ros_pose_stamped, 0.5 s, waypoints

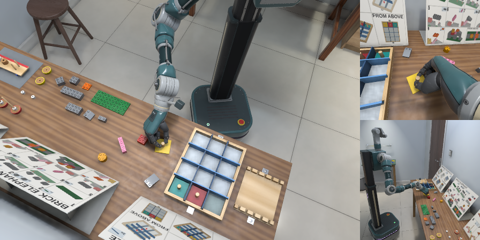R 457 -416 24, 43 26 -86, 52 -85 0, 5, tips 15 32 124, 16 60 126, 6 44 74, -10 40 66, -22 39 60. Base. Camera 816 -410 901, -46 7 -89, 9 100 3
pose: {position: {x: 0.4572, y: -0.4164, z: 0.0245}, orientation: {x: -0.929, y: -0.263, z: -0.250, w: 0.072}}
gripper: {position: 0.0046}
thumb: {thumb_x: 0.0150, thumb_y: 0.0321, thumb_z: 0.1242}
index: {index_x: 0.0159, index_y: 0.0596, index_z: 0.1259}
middle: {middle_x: 0.0063, middle_y: 0.0437, middle_z: 0.0743}
ring: {ring_x: -0.0099, ring_y: 0.0402, ring_z: 0.0660}
little: {little_x: -0.0216, little_y: 0.0389, little_z: 0.0596}
base: {forward: 0.0000, left: 0.0000, turn_left: 0.000}

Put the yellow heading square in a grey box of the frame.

pose: {position: {x: 0.4574, y: -0.4157, z: 0.0292}, orientation: {x: -0.929, y: -0.262, z: -0.250, w: 0.072}}
gripper: {position: 0.0000}
thumb: {thumb_x: 0.0160, thumb_y: 0.0417, thumb_z: 0.1215}
index: {index_x: 0.0176, index_y: 0.0495, index_z: 0.1226}
middle: {middle_x: 0.0063, middle_y: 0.0437, middle_z: 0.0714}
ring: {ring_x: -0.0099, ring_y: 0.0402, ring_z: 0.0630}
little: {little_x: -0.0206, little_y: 0.0389, little_z: 0.0576}
